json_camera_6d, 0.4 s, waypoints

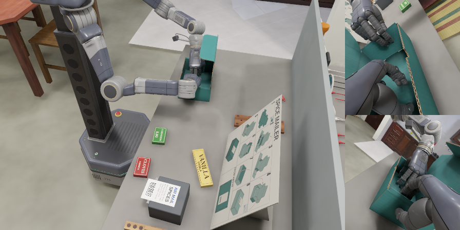R 75 -113 1350, 8 43 90, 17 -89 42, 11, tips 15 37 122, 24 63 124, 7 63 124, -9 40 60, -21 40 55. L 104 -197 1482, 3 70 72, 1 -72 70, 39, tips 15 -17 125, 23 -68 125, 7 -75 126, -10 -41 66, -22 -39 60. Base. Camera 942, -1 -70 -72
{"right": {"position": [0.075, -0.113, 1.350], "rotation": [-0.983, -0.118, 0.142, 0.168, -0.893, 0.417], "gripper": 0.011, "thumb": [0.015, 0.037, 0.122], "index": [0.024, 0.063, 0.124], "middle": [0.007, 0.063, 0.124], "ring": [-0.009, 0.040, 0.060], "little": [-0.021, 0.040, 0.055]}, "left": {"position": [0.104, -0.197, 1.482], "rotation": [-1.000, 0.010, 0.028, 0.012, -0.717, 0.697], "gripper": 0.039, "thumb": [0.015, -0.017, 0.125], "index": [0.023, -0.068, 0.125], "middle": [0.007, -0.075, 0.126], "ring": [-0.010, -0.041, 0.066], "little": [-0.022, -0.039, 0.060]}, "base": [0.000, 0.000, 0.000]}

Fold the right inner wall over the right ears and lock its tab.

{"right": {"position": [0.076, -0.111, 1.353], "rotation": [-0.983, -0.120, 0.140, 0.168, -0.895, 0.413], "gripper": 0.000, "thumb": [0.019, 0.066, 0.108], "index": [0.021, 0.045, 0.117], "middle": [0.005, 0.046, 0.116], "ring": [-0.009, 0.040, 0.058], "little": [-0.021, 0.041, 0.052]}, "left": {"position": [0.104, -0.186, 1.498], "rotation": [-1.000, -0.001, 0.024, 0.017, -0.715, 0.699], "gripper": 0.020, "thumb": [0.014, -0.030, 0.124], "index": [0.024, -0.070, 0.125], "middle": [0.006, -0.067, 0.126], "ring": [-0.009, -0.041, 0.066], "little": [-0.021, -0.039, 0.060]}, "base": [0.000, 0.000, 0.000]}
